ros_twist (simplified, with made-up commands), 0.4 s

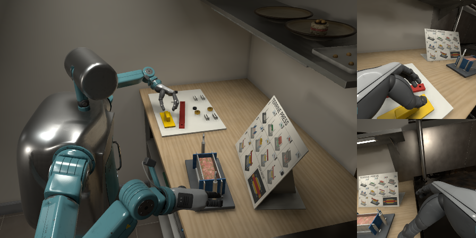R 420 -302 270, 20 74 -65, 97 -26 0, 96, tips 15 -12 123, 24 105 124, 6 106 125. L 358 535 100, 1 -71 -70, -100 0 -1, 34, tips 15 -22 124, 24 -71 126, 7 -72 126. Base. Camera 343 -970 893, 4 87 -50, 100 -5 0

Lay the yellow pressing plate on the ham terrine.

right_twist: {linear: {x: 0.000, y: 0.000, z: 0.000}, angular: {x: 0.00, y: 0.00, z: 0.00}}
right_gripper: {position: 0.096}
right_thumb: {thumb_x: 0.000, thumb_y: 0.000, thumb_z: 0.000}
right_index: {index_x: 0.000, index_y: 0.000, index_z: 0.000}
right_middle: {middle_x: 0.000, middle_y: 0.000, middle_z: 0.000}
left_twist: {linear: {x: -0.026, y: 0.107, z: 0.006}, angular: {x: -0.03, y: 0.01, z: 0.35}}
left_gripper: {position: 0.034}
left_thumb: {thumb_x: 0.000, thumb_y: 0.000, thumb_z: 0.000}
left_index: {index_x: 0.000, index_y: 0.000, index_z: 0.000}
left_middle: {middle_x: 0.000, middle_y: 0.000, middle_z: 0.000}
cmd_vel: {linear: {x: -0.001, y: -0.001}, angular: {z: 0.001}}
